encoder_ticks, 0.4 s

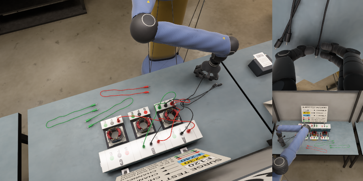R joints 80 14 -107 100 -72 -8 -59, 618 69 7, -9 2 -100, -58 -81 4, 15, tips 0 -20 157, 15 18 159, -15 18 159. Torso joints 861. Base. Camera 1163 -426 992, -46 2 -89, 14 99 -5
2959,2211,828,3182,1234,1962,1371,15,0,-20,157,15,18,159,-15,18,159,861,0,0,2048

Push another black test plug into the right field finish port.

2955,2211,826,3178,1238,1958,1368,15,0,-20,158,15,18,160,-15,18,160,861,0,0,2048
